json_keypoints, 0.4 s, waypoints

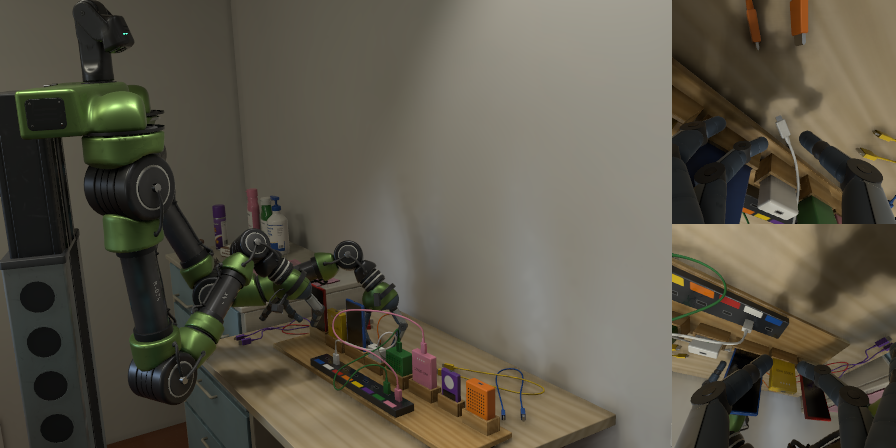R 427 42 144, 28 34 -90, -81 59 -2, 66, tips 0 -21 145, 12 104 128, -12 21 147. L 626 69 48, 0 -17 -99, 88 -47 8, 54, tips 0 25 145, 12 -67 140, -12 -24 146. Base. Camera 161 -1550 748, 21 95 -23, 97 -23 -5
{"right": {"points": [393.9, 1.5, 252.3, 461.7, 16.8, 145.4, 392.2, 67.9, 143.4], "thumb": [0.0, -21.0, 145.4], "index": [11.5, 103.8, 127.6], "middle": [-11.5, 21.0, 146.9]}, "left": {"points": [626.0, 89.3, 166.5, 658.6, 51.7, 51.2, 593.4, 86.3, 45.3], "thumb": [0.0, 25.4, 145.4], "index": [11.5, -67.3, 140.4], "middle": [-11.5, -24.2, 146.4]}, "base": [0.0, 0.0, 0.000]}

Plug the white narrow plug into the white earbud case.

{"right": {"points": [393.9, 1.5, 252.2, 461.8, 16.7, 145.3, 392.2, 67.9, 143.4], "thumb": [0.0, -21.1, 146.1], "index": [11.5, 103.6, 127.8], "middle": [-11.5, 20.9, 146.9]}, "left": {"points": [626.0, 89.3, 166.4, 675.7, 42.7, 52.7, 576.5, 95.2, 43.7], "thumb": [0.0, 57.4, 146.4], "index": [11.5, -60.1, 146.3], "middle": [-11.5, -57.2, 147.2]}, "base": [-0.1, 0.0, 0.000]}
